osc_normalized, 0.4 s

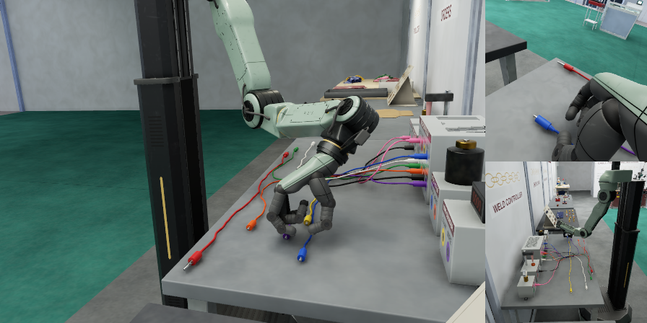R 346 -509 24, 8 -36 -93, -99 -16 -3, 9, tips 23 36 129, 24 77 130, 8 52 90, -13 48 80. Base. Camera 410 -1217 364, -23 94 -25, 97 23 -5

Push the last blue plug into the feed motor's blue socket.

[0.016, -0.102, -0.137, 0.000, -0.006, 0.007, 0.84, 0.000, 0.000, 0.000, 0.000, 0.000, 0.000, 0.000, 0.000, 0.000, 0.000, 0.000, 0.000, 0.000, 0.000, 0.000]
